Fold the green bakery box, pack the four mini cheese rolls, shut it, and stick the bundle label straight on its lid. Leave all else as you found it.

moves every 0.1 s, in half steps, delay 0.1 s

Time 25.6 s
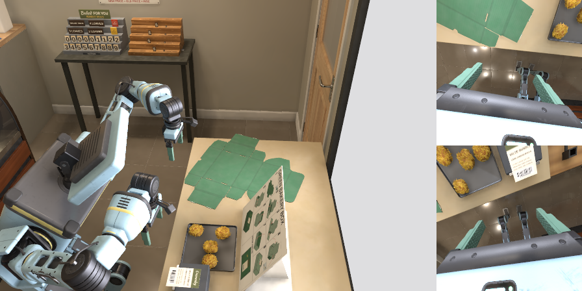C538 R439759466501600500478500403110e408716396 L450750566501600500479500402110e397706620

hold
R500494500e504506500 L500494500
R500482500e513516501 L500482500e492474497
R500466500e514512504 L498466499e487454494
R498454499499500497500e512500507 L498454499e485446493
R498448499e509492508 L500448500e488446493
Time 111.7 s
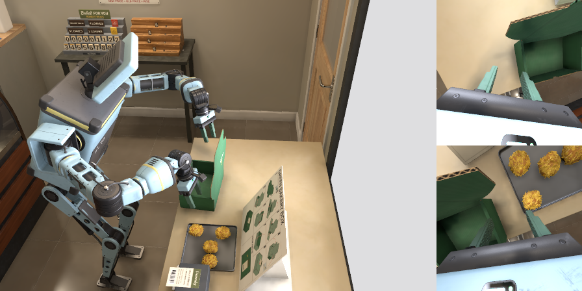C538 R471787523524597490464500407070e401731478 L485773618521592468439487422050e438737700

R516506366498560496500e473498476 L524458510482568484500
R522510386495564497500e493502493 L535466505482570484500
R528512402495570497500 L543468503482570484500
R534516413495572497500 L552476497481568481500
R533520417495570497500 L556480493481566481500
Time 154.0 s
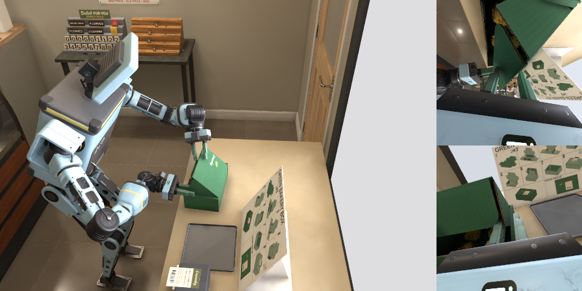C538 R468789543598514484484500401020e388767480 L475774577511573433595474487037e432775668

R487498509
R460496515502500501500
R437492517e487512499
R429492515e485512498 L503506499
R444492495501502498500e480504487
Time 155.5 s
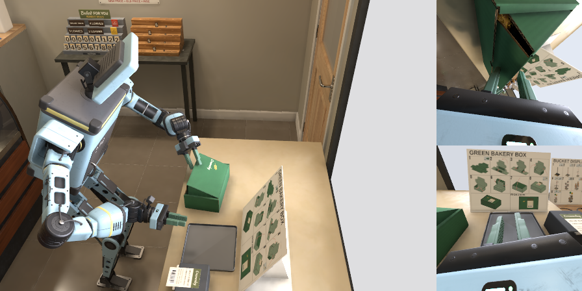C538 R462785496598512485490467406025e359745457 L469785578537561430579440489043e419787678

R486482399425488510500 L486510500516496531500
R469482410427488511500 L487504501519494541507e538470465
R448480420428488509500 L487502501523494543500
R434482428426488508503 L487506501527494540509
R433486430426488508500 L483514501530496538500
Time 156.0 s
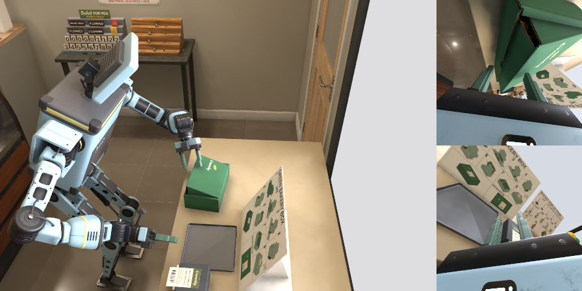C538 R454780470599511489504414450034e340734453 L465786579517581443594470486071e426782671

R444490427435490509500 L483522501530496528507
R461496423455492507500 L486532500526496514500
R474498425472496504500 L490536501521498504500
R482500434480498502500 L496532500516498501500
R490500456487498501500 L498524499510500499500
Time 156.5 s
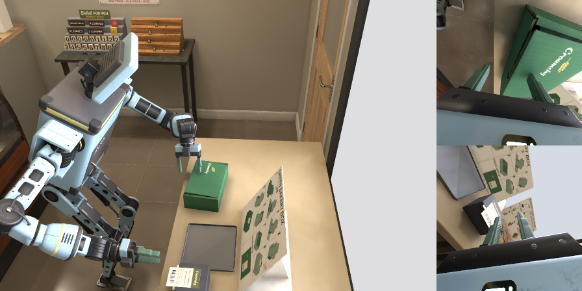C538 R442778450599512491512401495034e325726454 L461793579505593465598490486081e431777662

R497500479 L500512500
L500504500500500500500
R500500500500500500500
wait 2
R496530502 L500484500
R495560504 L503466499500502500490
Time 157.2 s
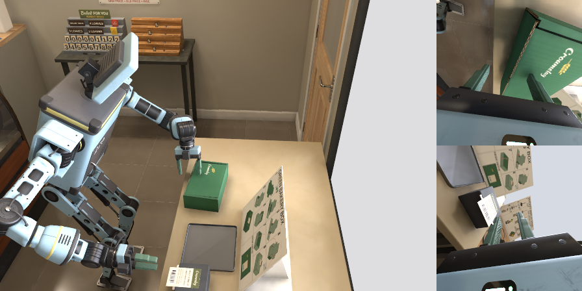C538 R441778446599512491512401499034e324725455 L461795579506595468598489486081e431777661

R505570503 L508458498503506499500
R519564500 L514460500506512499479
R539548498 L527468503509522496500e531454489
R555526495 L539474506512530496475e539438494
R548512495 L559478511515532495500e543422499
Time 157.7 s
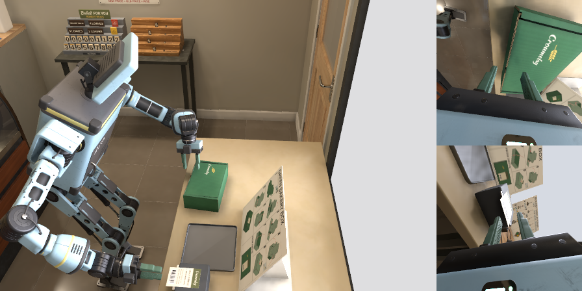C538 R445794446599512492512401499034e335733453 L464786579504596472596489476051e436770658

R530506498500502500483 L576482515515532495474e536422495
R513500499 L590486519515532495500e526430481
R503498499500500500467 L599490519513532494482
R500498500 L594494519510528495500
R500498500 L575498516509522496500
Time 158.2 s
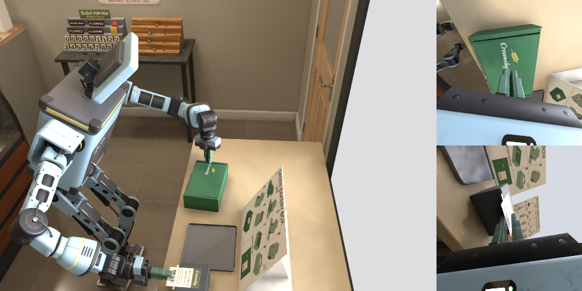C538 R452796446599512491512401499004e341736453 L486781584501599485584491446000e445750654

L543500510507512497500
L515500502
hold
hold
hold
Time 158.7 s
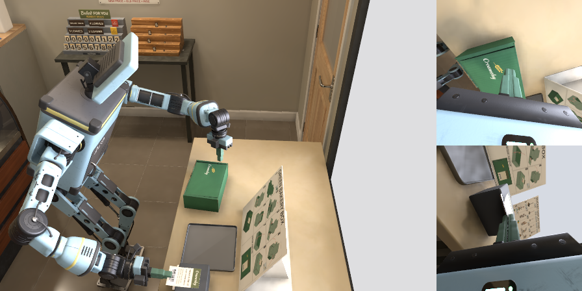C538 R452795446599512491512401499000e340736453 L496781586501599489578492438000e446744648

R500486500
R500472500
R501458503
R502450508
R515450533
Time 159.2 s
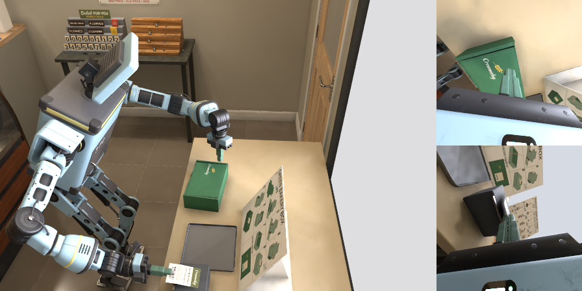C538 R452790446599512491512401499000e338734453 L496781586501599489578492438000e446744648

R531454560
R544470584
R550486600500502500500e550512499
R558496614
R562496626500504500500
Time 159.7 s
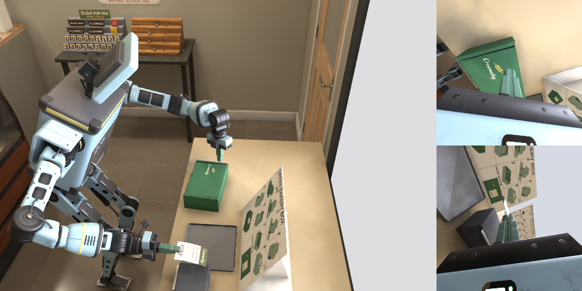C538 R461780463599512490512401498000e342734453 L496781586501599489578492438000e446744648

R559502636
R554502640499504502500e609532526
R543500638499504502500e611528534
R531500635500504500500e605528543
R519504632
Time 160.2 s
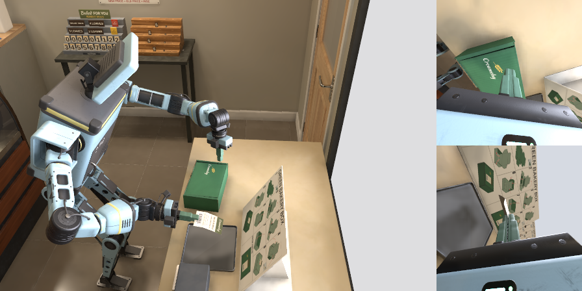C538 R476779500598512487512401498000e369742459 L496781586501599489578492438000e446744648

R511502632500502500500
R500504635499504502500e590540571
R492504637e589540584
R484504639500502500500e581544593
R477506634500504500500e571546601
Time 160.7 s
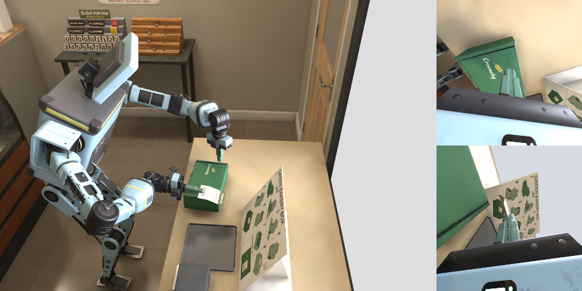C538 R477780538598512484512401498000e395752477 L496781586501599489578492438000e446744648

R477504615e555540593
R478504588e538530576
R486502548
R495500516
hold
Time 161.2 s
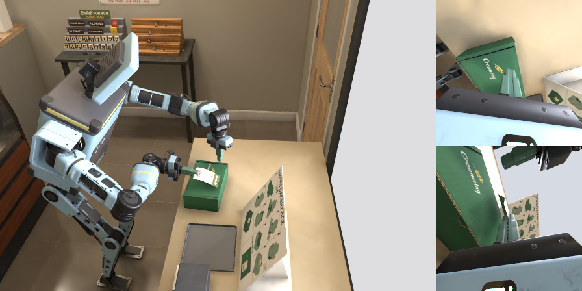C538 R471781565598512482512401498000e407761498 L496781586501599489578492438000e446744648

hold
R501508503500502500500 L482502487
R502516508 L464502470500502500500
R500522512 L456506453
R498526511500502500500 L455508444500502500500
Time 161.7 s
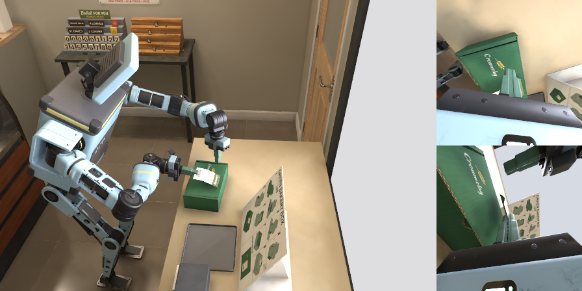C538 R471783566597512481512401498000e408763500 L493781583501599489577492437000e446746648

R497532505 L458514431e490502456
R495532504 L467520428e486496447
R496526502 L478526444
R497520501 L487532468
R500512500 L495538490
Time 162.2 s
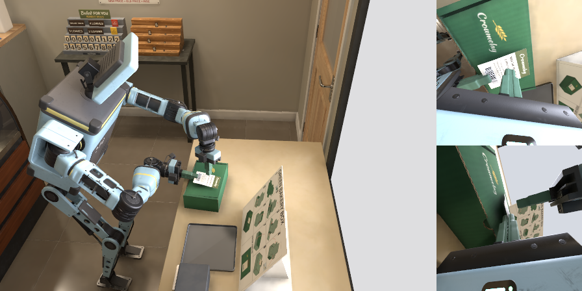C538 R470790567597512480512401498000e406767503 L483786566501599490577492437000e442747636

L498538499
L500530500
L500518500
L500512500
L500510500
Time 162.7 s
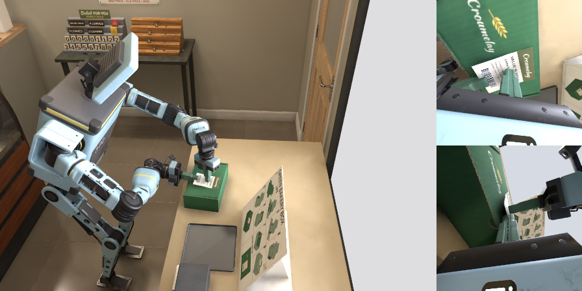C538 R470792567597513480513401498000e406767503 L482793564501599489577492437000e441751635

hold
hold
R500500500500500500500
hold
hold
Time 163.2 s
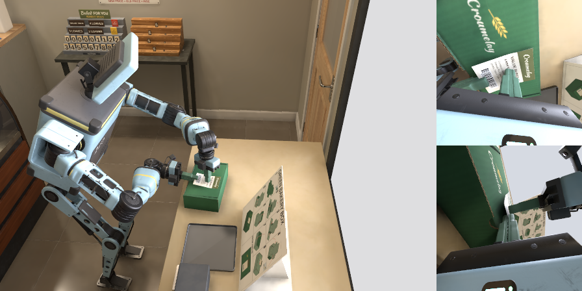C538 R470792567597514480514401498000e406767503 L482793564501599489577492437000e441751635

hold
R500498500499500497513
hold
hold
hold
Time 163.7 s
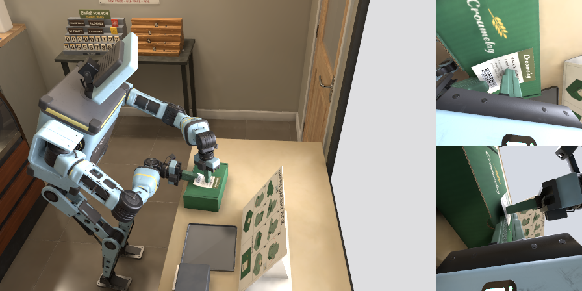C538 R470791567597513480512401498012e406767503 L482794564501599489577492437000e441751635

hold
R486504503500500500500 L500506500
R467498508 L500508500
R442498513500492500500 L502510501
R423502513500484500500e485506479
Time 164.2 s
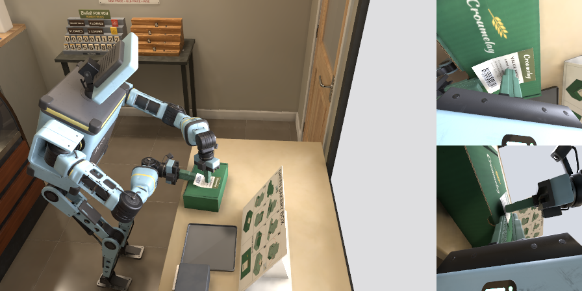C538 R465790569597512481512401498013e406768503 L482794564502599489577492436000e441751635

R443524509500486500500e485508483
R479550503e485518498
R508550498e490516505 L503502499
R522530495e499506502 L508490498
R520512494 L525484494
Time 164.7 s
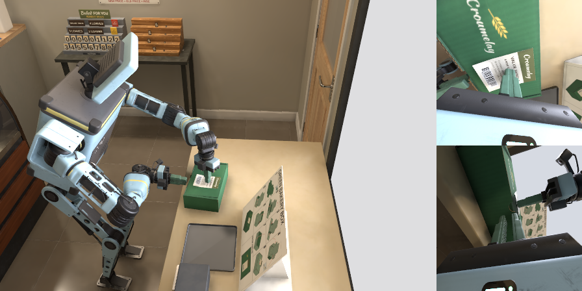C538 R457798570599512489512401499013e402771501 L483794564501599490577492436000e441751635

R508504498 L544484490
L546492487
L540504489
L525514494
L511520497
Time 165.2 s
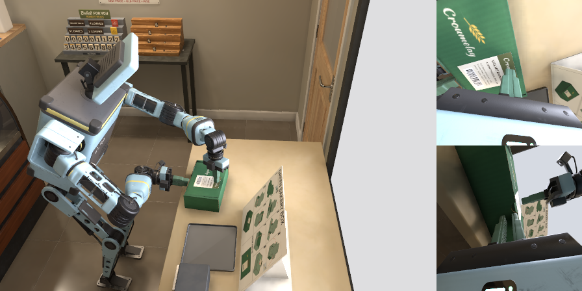C538 R459799569599512489512401499013e402771501 L493792562501599489577493437000e439742625

L497516501
L486512503
L475512506
L464512508
L458512511
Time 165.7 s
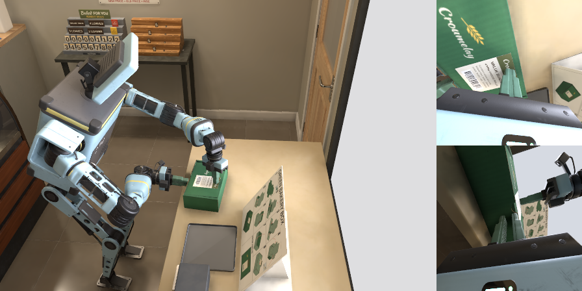C538 R458799569599512489512401499013e402772501 L491794563503599489577491436000e440745627

L456512510
L456512510
L456512510e501524532
L456512510
L456512510
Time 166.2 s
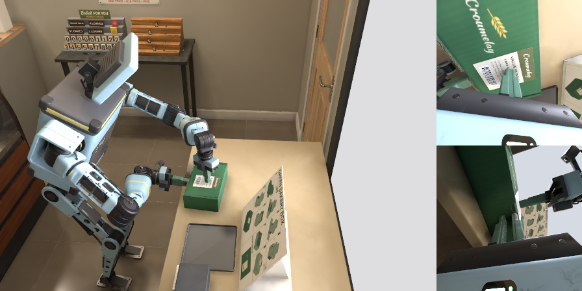C538 R458799569599512489512401499013e402772501 L481794565503599489577490436000e441752636

L456512510
L456512510
L459512509
L464512508
L475512506
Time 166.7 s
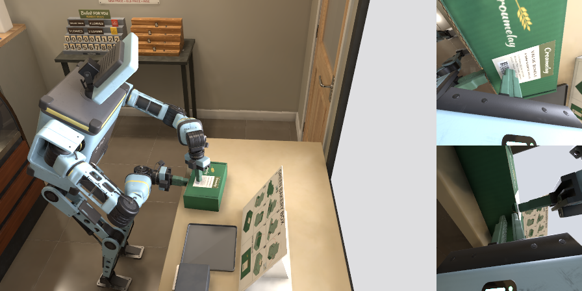C538 R458799569599512488512401499013e402772501 L472794567503599489577490436000e441757642

hold
hold
hold
L496494502501500503510
R504498498500498500506 L500476504501500503523
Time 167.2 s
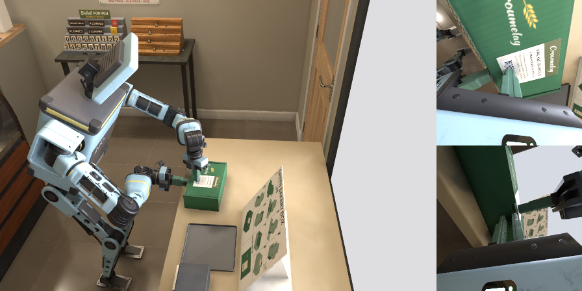C538 R458799569599512488512401499013e402772501 L470794567502599489577491436000e440758643

R489498495500492500500 L509454508498504499500
R469496490500484500524 L517440518495510497515
R451490476500468500500 L528436539493518493500e518470542
R442484461500456500517 L540436561492522490515e519470564
R443482452500458500500 L550436586490522489500e517474582
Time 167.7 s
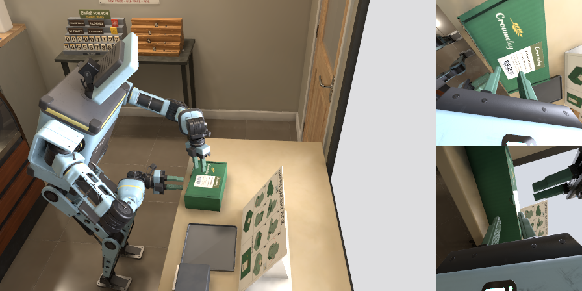C538 R451798565599512506512401501045e398768491 L475781574505599485570486430043e443753647

R452484453500466500500 L556440603492522490510
R472490473500480500500 L556448603494520491500
R491498492 L547460586495514492500
L527480550498508496500
hold
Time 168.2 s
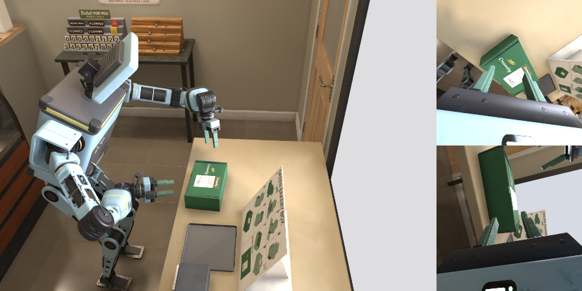C538 R443795557596512527512401504050e387755472 L488766598510597477555476420060e445747669

L500500500
hold
R500500500
Re506496501
hold
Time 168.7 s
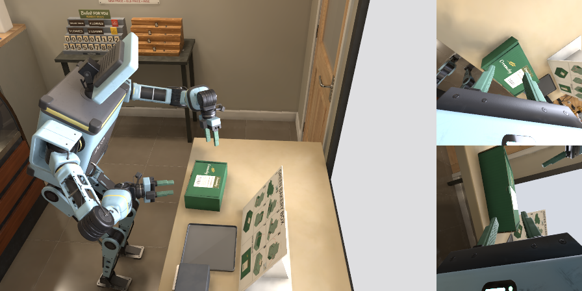C538 R443795557596512526512401504050e387756472 L488766599509597477555476420060e445747670

hold
hold
hold
hold
hold
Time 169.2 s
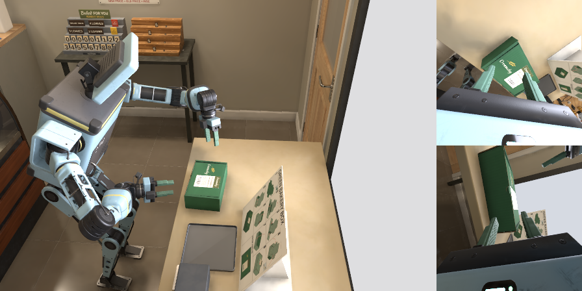C538 R443795557596512526512401504050e387755473 L488766599509597477555476420060e445747670

hold
hold
hold
hold
hold
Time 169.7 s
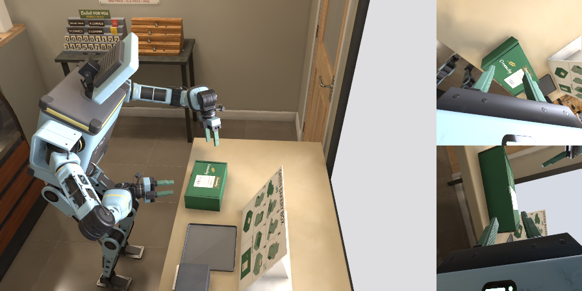C538 R443795557596512526512401504050e387755473 L488766599509597477555476420060e445747670

done
